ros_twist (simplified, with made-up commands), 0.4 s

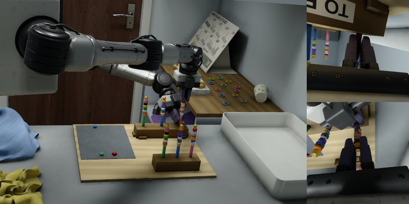R 640 100 180, 0 0 -100, 99 -17 0, 11. L 638 112 78, 13 -80 -59, 99 16 0, 9. Base. Camera -179 -1295 831, 41 82 -39, 91 -40 11

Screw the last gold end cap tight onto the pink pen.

right_twist: {linear: {x: -0.001, y: 0.001, z: 0.000}, angular: {x: 0.00, y: 0.01, z: -0.07}}
right_gripper: {position: 0.007}
left_twist: {linear: {x: 0.000, y: -0.001, z: 0.001}, angular: {x: 0.00, y: 0.00, z: 0.00}}
left_gripper: {position: 0.026}
cmd_vel: {linear: {x: 0.000, y: 0.000}, angular: {z: 0.000}}
